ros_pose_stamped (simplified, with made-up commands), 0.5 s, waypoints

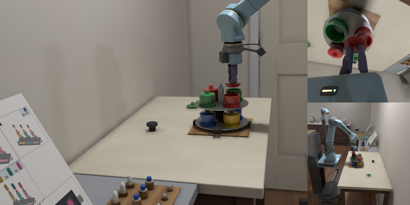R 412 -134 1036, -1 0 -100, -50 87 0, 13. Base. Camera 265 1160 1287, 31 -92 -24, -95 -30 -6
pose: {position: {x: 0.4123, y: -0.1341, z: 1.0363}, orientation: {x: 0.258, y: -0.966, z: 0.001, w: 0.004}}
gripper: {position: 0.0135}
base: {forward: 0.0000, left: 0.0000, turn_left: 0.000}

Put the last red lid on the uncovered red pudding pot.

pose: {position: {x: 0.4148, y: -0.1126, z: 1.0235}, orientation: {x: 0.258, y: -0.966, z: 0.000, w: 0.003}}
gripper: {position: 0.0000}
base: {forward: 0.0000, left: -0.0002, turn_left: 0.000}
